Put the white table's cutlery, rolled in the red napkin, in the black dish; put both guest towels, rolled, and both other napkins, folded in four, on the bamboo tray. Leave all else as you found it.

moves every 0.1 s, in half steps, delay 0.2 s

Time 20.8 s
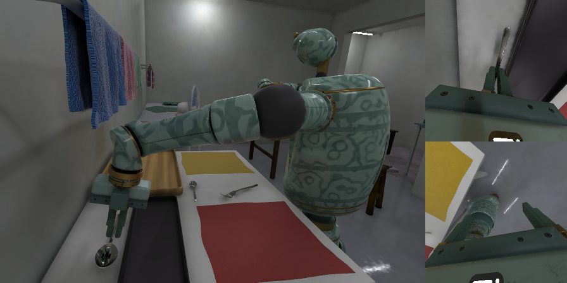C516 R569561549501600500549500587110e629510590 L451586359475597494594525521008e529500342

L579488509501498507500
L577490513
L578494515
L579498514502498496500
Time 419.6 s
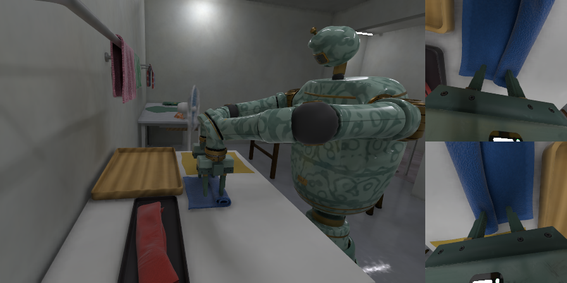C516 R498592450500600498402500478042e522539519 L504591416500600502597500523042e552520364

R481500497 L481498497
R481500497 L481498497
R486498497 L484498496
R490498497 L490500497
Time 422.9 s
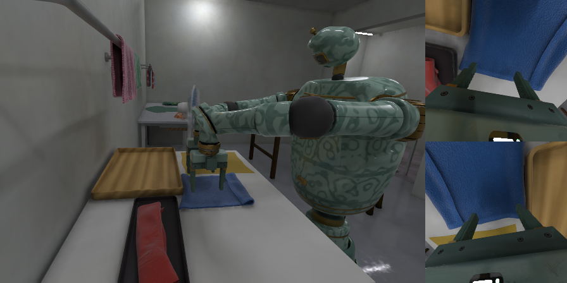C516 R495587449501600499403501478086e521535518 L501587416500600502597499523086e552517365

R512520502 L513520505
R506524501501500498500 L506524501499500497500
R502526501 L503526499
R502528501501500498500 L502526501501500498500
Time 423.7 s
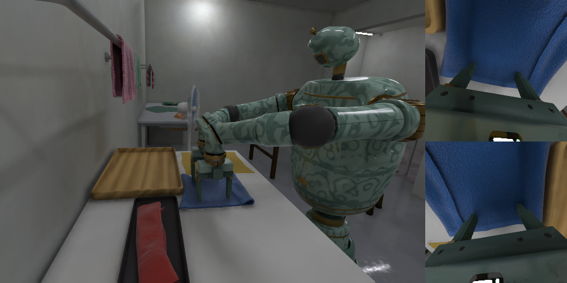C516 R498596450504600499403503478086e522541519 L505596417503600502597497523086e552523365

hold
hold
R510502503 L511502501
R520502504 L522502505
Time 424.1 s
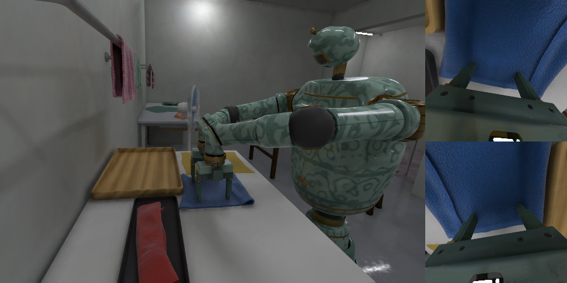C516 R498596450503600499402503478086e522541519 L505596417502600502597497523086e552523365

R533502507 L535502508
R543502510 L543502510
R546500511 L547502510
R544500511 L549502511
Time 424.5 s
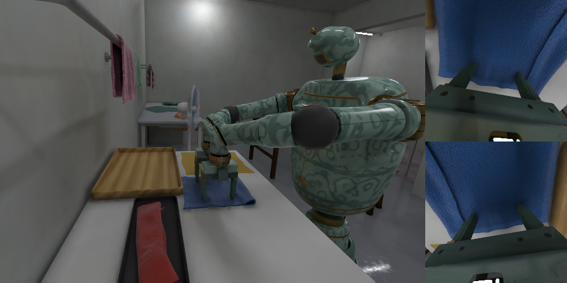C516 R505597451503600499403502478087e523541522 L511596418502600502597498523086e553522362

R545502509 L549502511
R547502510 L549500511
R546500511 L549500511
R543500510e507508513 L545502509
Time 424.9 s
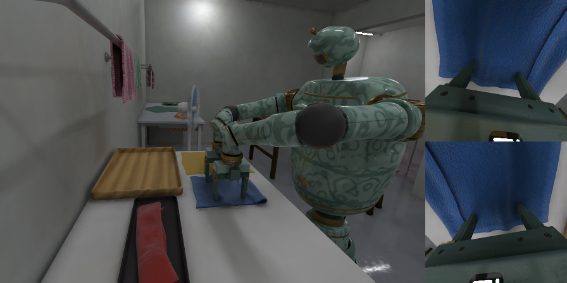C516 R514597453503600499403502478087e523541526 L521596421502600502597498523086e555520359

R535502508e506508510 L537502507
R527502505 L528500506
R514500503 L516500504
hold
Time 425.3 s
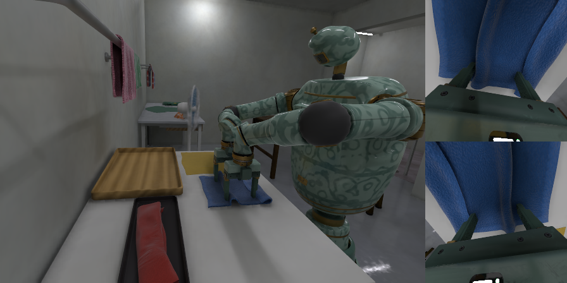C516 R522597455503600499402502478087e524542528 L529596422502600502597498523086e555519358

hold
hold
R496502500 L496502498
R489502499 L490502497
R481500497 L482502495
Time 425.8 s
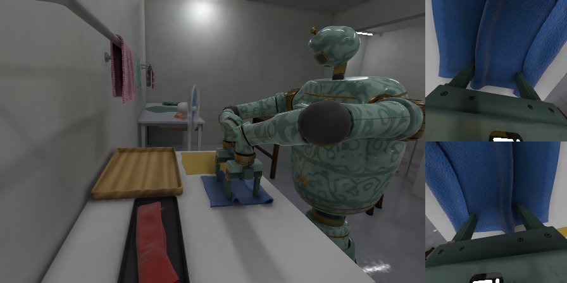C516 R522597455503600499403503478086e524542528 L529596422502600502597497523086e555519358

R476500494 L476502494
R473502495 L473502495
R475502496 L475502496
R480502496 L480502496
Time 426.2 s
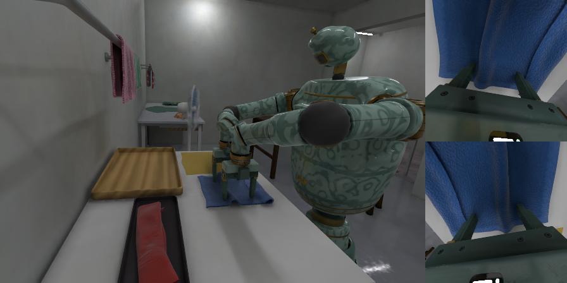C516 R518597454503600499403503478086e524541527 L525596421502600502597497523086e555520358

R484500496 L486502497
R489500499 L492502498
R496502500
hold
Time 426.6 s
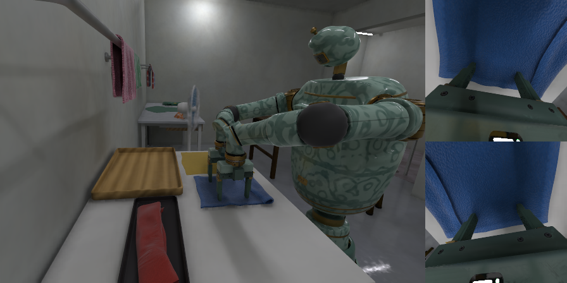C516 R514597453503600499403503478086e524541526 L522596421502600502597497523086e555520359

hold
R501488503 L501490498
R503474506500500500500 L504476497500500500500
R513466509499500502500 L513466500499500502500
R526464512498500504500 L528464504500500504500
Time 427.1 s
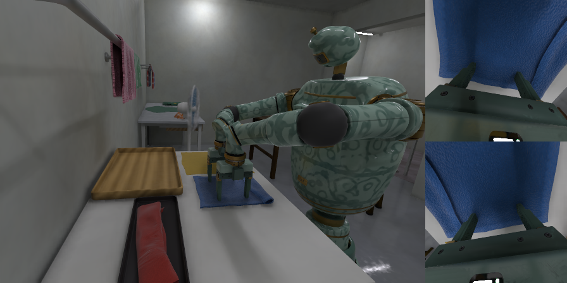C516 R514595454503600499403503478086e523540527 L522595420502600502597497523086e555518358

R541472513498500504500 L542474507
R552484513 L552486510499500502500
R560492512501500503500 L557492513498500504500
R561494513500500504500 L562494516
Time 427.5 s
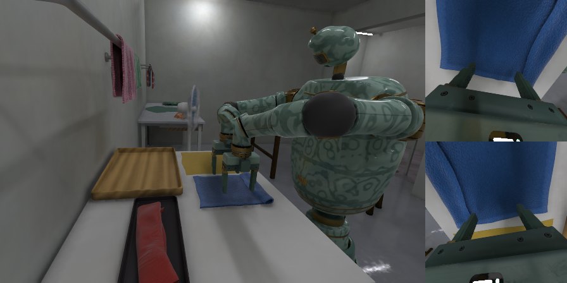C516 R521589457501600498402500478086e523535531 L528589421500600502597500523086e556513356

R561494513 L563494514499500502500
R560496512499500502500e502500505 L560494512501500503500
R550496509e500502500 L549496511501500503500
R537498507 L536498508499500502500
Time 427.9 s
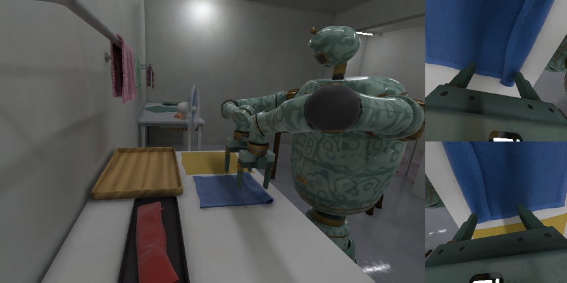C516 R534587460498600498402497478086e523534533 L541587424497600501597503523086e557510356

R519498503500500500500 L518498505
hold
L502500501
hold
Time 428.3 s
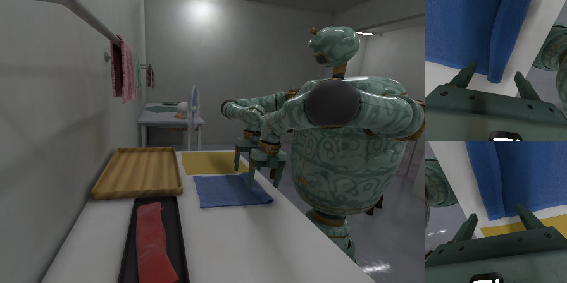C516 R540587461497600497403497478086e523534533 L548587426496600501597504523086e557509357

R502500501
R506506501 L504504500
R510514503 L508512502501500498500
R512520502501500498500 L511518504
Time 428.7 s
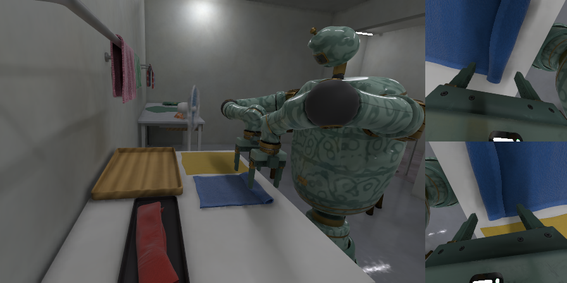C516 R540587461497600497402497478086e523534533 L548587426496600501597504523086e556510357

R514524503 L512522502
R512526502 L511526501501500498500
R510526503 L509526500
R504520500 L504520500
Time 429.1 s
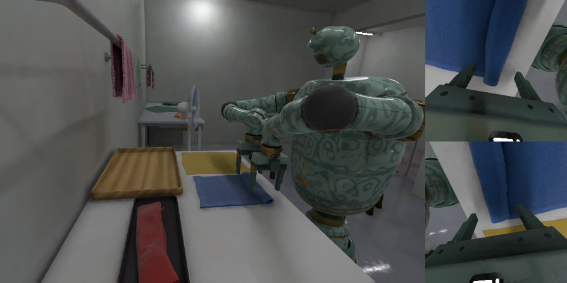C516 R543592462498600498402498478086e524538533 L550592426497600501597503523086e556513357

R502514501 L502514501
R502506501501500498500
hold
L500500500
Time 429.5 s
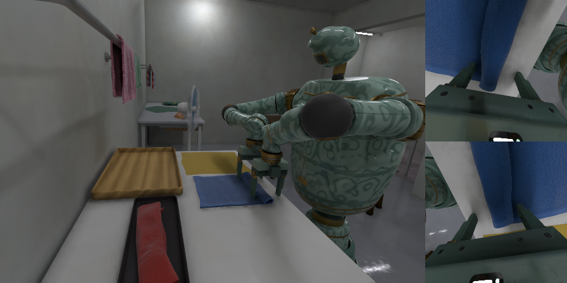C516 R544596462498600498402498478086e525541533 L551596426498600502597502523086e555516358

hold
R500500500500500500497 L500500500498500499497
hold
L502498501500500500497
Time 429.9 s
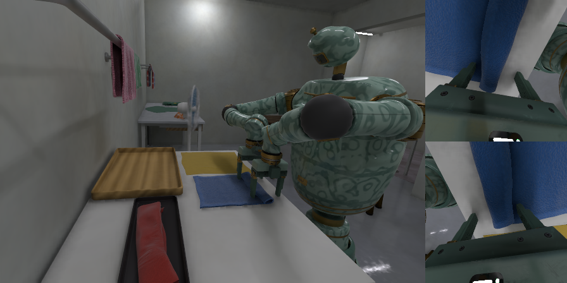C516 R544596462499600498402499478085e525541533 L551596426498600501597502523083e555516358

R502498501500500500497
L500498500500500500497
R500500500499500502497
R500500500 L500500500500500500497
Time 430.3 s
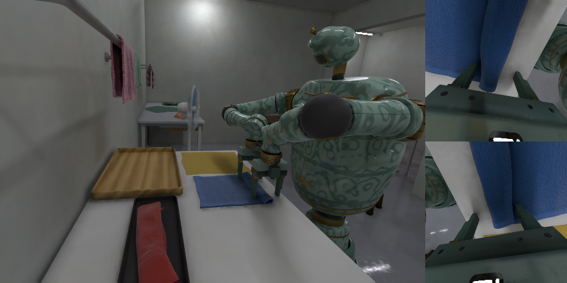C516 R544596462499600498402499478080e525541533 L551596426498600501597502523077e555516358

R502498501500500500497
L503500499500500500497
R501500498500500500497
L500498500500500500497
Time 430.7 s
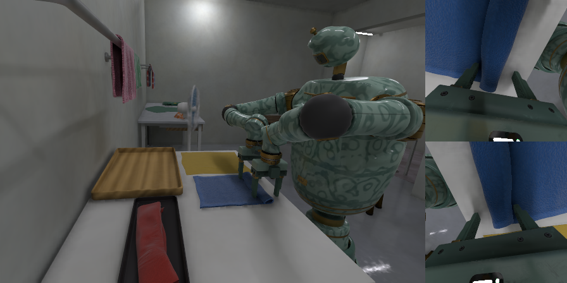C516 R544596462499600498402498478074e525541533 L551596426498600501597501523071e555516358

R500500500500500500497
L500500500499500502497
R502498501500500500497 L502500501
L502500501500500500497
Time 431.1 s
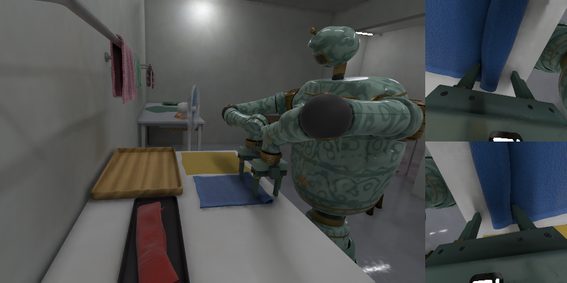C516 R544596462499600498402498478068e525541533 L550596426498600501597502523065e555516358

R500500500500500500497
R500500500 L500498500500500500497
R500500500500500500497
L502498501500500500497
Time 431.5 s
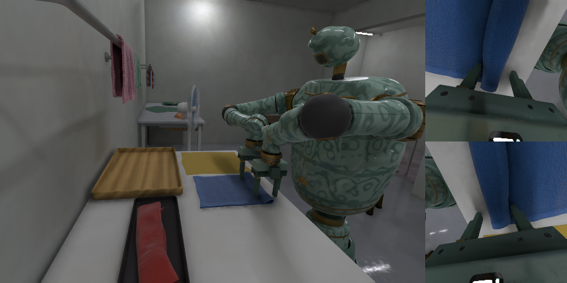C516 R544596462499600498402498478062e525541533 L550596426498600501597502523059e555516358

R502498501500500500497
L500500500500500500497
R500500500500500500497
R501500498 L501500498500500500497
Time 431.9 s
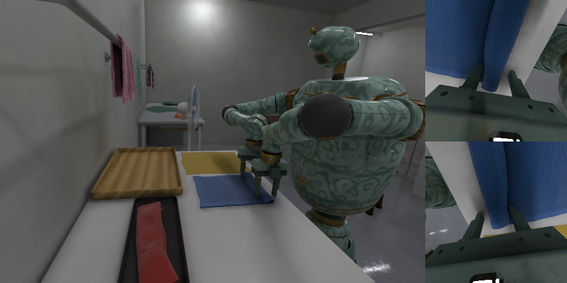C516 R544596462499600498402498478056e525541533 L550596427498600501597502523053e555516358

R503500499500500500497
R502498501 L502500501502500501497
R500498500500500500497
L502498501500500500497
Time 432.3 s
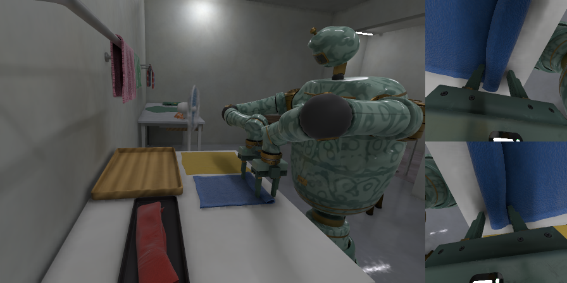C516 R544596462499600498402498478050e525541533 L551596426498600501597502523047e555516358

R500500500500500500497
R502500501 L500498500500500500497
R502500501500500500497 L500500500
L500500500500500500497
